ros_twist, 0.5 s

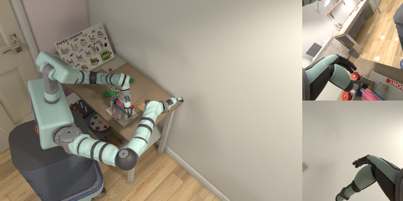R 648 -240 313, 47 7 -88, 87 13 48, 81, tips 13 -10 103, 18 89 104, 3 90 105. L 449 -41 123, 0 0 -100, 7 100 0, 31, tips 14 -17 104, 20 -60 105, 5 -61 105. Base. Camera 81 -863 1363, 34 52 -78, 89 -45 9

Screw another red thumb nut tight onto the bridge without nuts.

right_twist: {linear: {x: 0.000, y: 0.000, z: 0.000}, angular: {x: 0.00, y: 0.00, z: 0.00}}
right_gripper: {position: 0.081}
right_thumb: {thumb_x: 0.000, thumb_y: 0.000, thumb_z: 0.000}
right_index: {index_x: 0.000, index_y: 0.000, index_z: 0.000}
right_middle: {middle_x: 0.000, middle_y: 0.000, middle_z: 0.000}
left_twist: {linear: {x: 0.020, y: 0.014, z: 0.088}, angular: {x: 0.00, y: 0.00, z: 0.10}}
left_gripper: {position: 0.030}
left_thumb: {thumb_x: 0.000, thumb_y: 0.000, thumb_z: 0.000}
left_index: {index_x: 0.000, index_y: -0.003, index_z: 0.000}
left_middle: {middle_x: 0.000, middle_y: 0.000, middle_z: 0.000}
cmd_vel: {linear: {x: 0.000, y: 0.000}, angular: {z: 0.000}}
